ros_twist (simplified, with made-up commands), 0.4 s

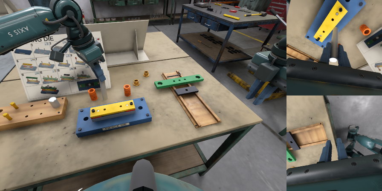R 389 -331 213, -1 -1 -100, -97 -26 1, 15. L 507 157 209, 9 -16 -98, 75 66 -4, 19. Base. Head 0 43. Camera 112 0 482, 73 0 -68, 0 -100 0

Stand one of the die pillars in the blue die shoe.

right_twist: {linear: {x: 0.000, y: 0.000, z: 0.000}, angular: {x: 0.00, y: 0.00, z: 0.00}}
right_gripper: {position: 0.015}
left_twist: {linear: {x: 0.007, y: -0.248, z: -0.006}, angular: {x: -0.09, y: -0.12, z: -0.82}}
left_gripper: {position: 0.000}
cmd_vel: {linear: {x: 0.000, y: 0.000}, angular: {z: 0.000}}
head: {pan: 0.00, tilt: 0.00}
